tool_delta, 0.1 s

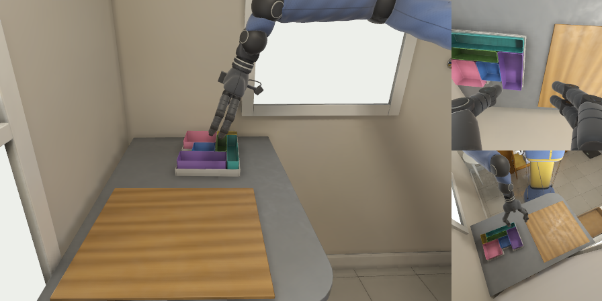R -20 312 918, -37 93 3, 1 3 -100, 96, tips 0 -60 177, 15 58 178, -15 58 178. Base. Camera 506, 0 40 92, 100 -1 0

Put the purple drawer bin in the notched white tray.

R506504488500501500501t500500500i500500500m500500500 B500500500
